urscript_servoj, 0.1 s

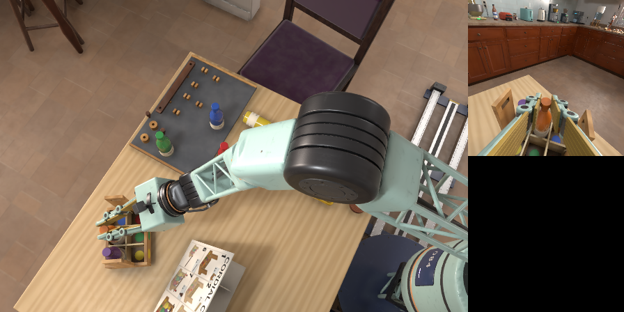R joints -14 53 104 137 39 19, 976 393 193, 59 60 -54, 71 -71 0, 23. Torso joints 176. Base. Camera 585 357 1276, 17 -28 -94, -86 -51 0
servoj([-0.2508, 0.9324, 1.8143, 2.3836, 0.6766, 0.3242])
rq_move(221)
set_torso([0.176])
set_base([0.000, 0.000, 0.0000])

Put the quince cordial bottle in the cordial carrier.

servoj([-0.2513, 0.9544, 1.8117, 2.4023, 0.6901, 0.3023])
rq_move(254)
set_base([0.000, 0.000, -0.0003])
